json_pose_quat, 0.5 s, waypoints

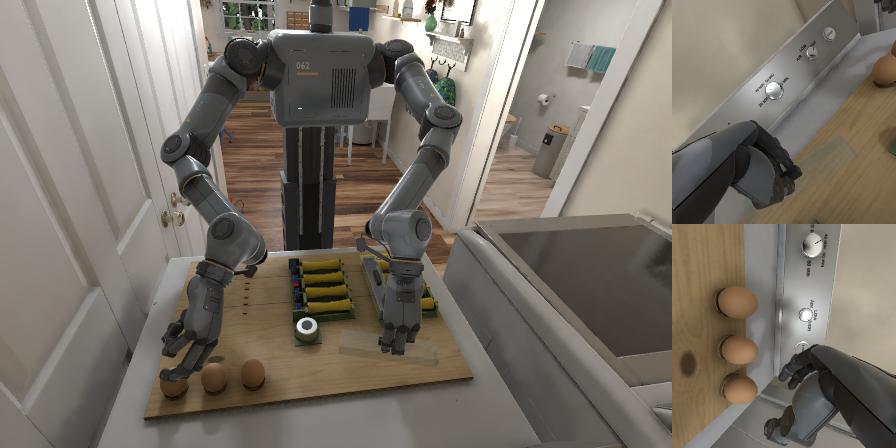R 684 -403 1037, 8 -77 -63, 98 18 -10, 53, tips 17 12 124, 27 82 125, 6 81 125, -13 40 67. L 721 -14 999, 0 0 -100, -94 34 0, 9, tips 15 -35 123, 25 -62 126, 6 -58 122, -13 -42 57. Base. Camera 1093 -257 1546, -80 25 -55, 27 96 5
{"right": {"position": [0.684, -0.403, 1.037], "rotation": [0.297, 0.562, 0.708, -0.307], "gripper": 0.053, "thumb": [0.017, 0.012, 0.124], "index": [0.027, 0.082, 0.125], "middle": [0.006, 0.081, 0.125], "ring": [-0.013, 0.040, 0.067]}, "left": {"position": [0.721, -0.014, 0.999], "rotation": [0.003, -0.573, 0.820, -0.001], "gripper": 0.009, "thumb": [0.015, -0.035, 0.123], "index": [0.025, -0.062, 0.126], "middle": [0.006, -0.058, 0.122], "ring": [-0.013, -0.042, 0.057]}, "base": [0.000, 0.000, 0.000]}

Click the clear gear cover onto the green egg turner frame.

{"right": {"position": [0.684, -0.403, 1.036], "rotation": [0.297, 0.562, 0.708, -0.308], "middle": [0.006, 0.082, 0.125]}, "left": {"position": [0.603, -0.092, 1.028], "rotation": [-0.002, -0.321, 0.947, -0.001], "gripper": 0.000, "thumb": [0.021, -0.065, 0.109], "index": [0.023, -0.040, 0.117], "middle": [0.006, -0.048, 0.118], "ring": [-0.013, -0.041, 0.057]}}
